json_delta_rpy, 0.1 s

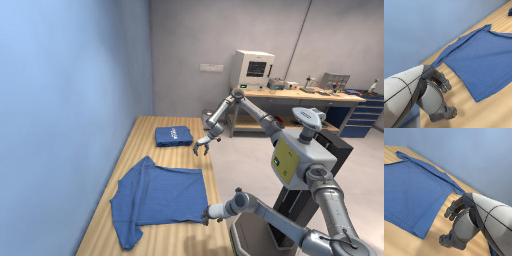R 604 -242 137, 0 11 -99, 100 1 0, 44, tips 14 21 134, 25 80 135, 7 81 135, -11 81 132. L 601 278 138, -1 -10 -99, -99 12 0, 44, tips 14 -21 134, 24 -80 135, 7 -81 135, -11 -81 131. Base. Camera 800 789 963, -9 -86 -50, -100 6 7

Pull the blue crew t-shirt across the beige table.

{"right": {"position": {"x": -7.2, "y": 9.7, "z": -11.4}, "rotation": {"roll": -0.6, "pitch": -0.1, "yaw": 0.1}}, "left": {"position": {"x": -6.7, "y": -13.2, "z": -11.8}, "rotation": {"roll": 0.5, "pitch": 0.1, "yaw": 0.8}}}
